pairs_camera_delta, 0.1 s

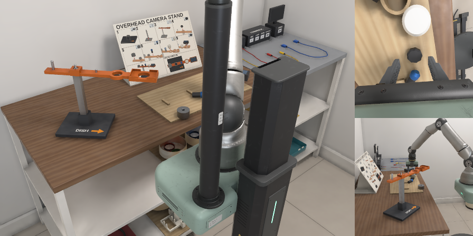R 172 -162 1561, 1 83 56, 45 49 -74, 58. Base. Camera 809, -1 -83 -56

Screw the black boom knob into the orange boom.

position x=-1 y=+2 z=+1 rotation rx=+0.0 ry=+0.1 rz=+0.0 | base forward=+0 left=+0 turn_left=+0.0
